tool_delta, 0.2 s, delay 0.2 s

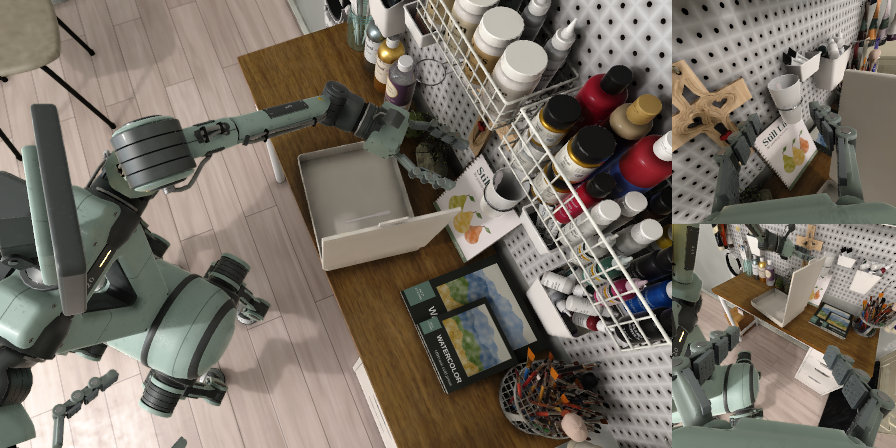R -249 670 -17, 52 50 69, 75 12 -65, 116. L 213 767 397, 90 26 -34, -36 4 -93, 74. Camera 1083, 0 94 34, 100 0 0

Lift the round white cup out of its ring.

R500500500500500500500 L495509535508517494500
